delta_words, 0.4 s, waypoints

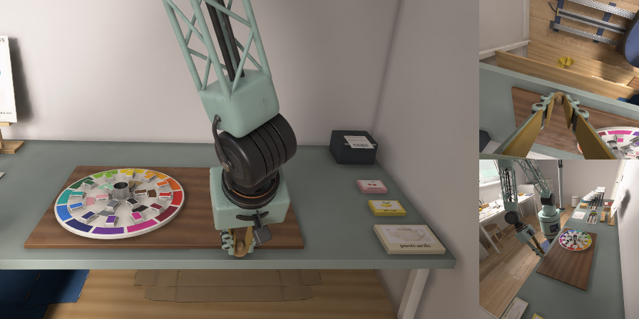R 26 523 659, -2 87 49, -98 7 -16, 26. Base. Camera 566, 2 45 89, 100 -5 0

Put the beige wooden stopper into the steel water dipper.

R down 5 away 3 tipnear 1 close 17 B500500500
